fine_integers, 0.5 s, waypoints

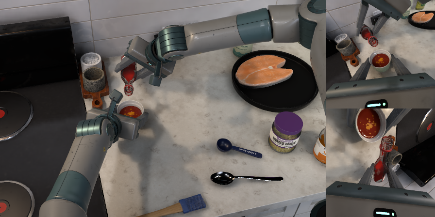R 733 -518 76, 64 -12 -76, 74 36 56, 45. L 658 -421 31, 17 -80 -57, -98 -21 0, 73. Camera 174 280 954, 33 -60 -73, -87 -50 2
73283,-51823,7611,14380,20160,3875,4534,65837,-42090,3111,18369,-14873,9576,7320

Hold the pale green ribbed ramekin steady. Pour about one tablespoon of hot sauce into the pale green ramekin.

73301,-51794,7631,14443,20198,3927,3038,65808,-42036,3070,18387,-14863,9600,6527
